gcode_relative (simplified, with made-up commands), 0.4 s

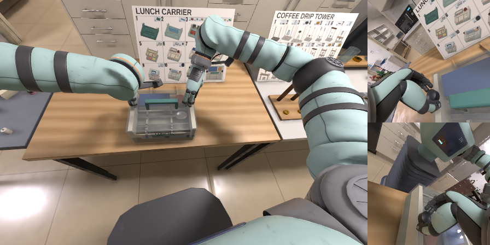R 473 -164 126, 0 0 -100, -70 71 0, 31, tips 13 18 104, 18 62 105, 3 61 105. L 519 41 125, -1 -1 -100, -95 -31 2, 31, tips 13 -17 104, 18 -61 105, 3 -61 105. Base. Camera 183 -24 507, 47 -19 -86, -28 -96 6

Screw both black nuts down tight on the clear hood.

T1 G91 G1 X-0.5 Y0.6 Z0.3 A0.1 B0.3 C2.5 S19.8
T1 M100 (thumb) 0.1 -0.5 0.1
T1 M100 (index) 0.0 -8.1 0.0
T1 M100 (middle) 0.0 -5.5 0.0
T2 G91 G1 X-0.8 Y-0.1 Z0.9 A-0.2 B-0.6 C2.0 S22.5
T2 M100 (thumb) 0.1 1.9 0.0
T2 M100 (index) 0.0 5.2 0.0
T2 M100 (middle) 0.0 6.1 0.0
